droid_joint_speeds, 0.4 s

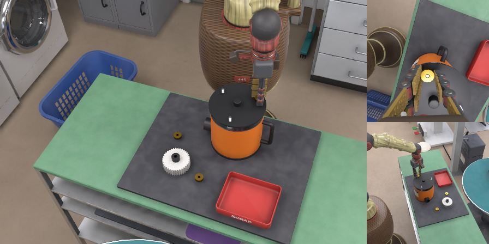R joints -6 0 30 99 0 50 -88, 526 53 1080, 0 0 -100, 100 7 0, 25. Torso joints 266. Base. Camera 1472 -16 2124, -62 -12 -78, -10 99 -7

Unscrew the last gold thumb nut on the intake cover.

[0.00, 0.00, 0.00, 0.00, 0.00, 0.01, -2.07, 0.88, 0.000, 0.000, 0.000, 0.000]
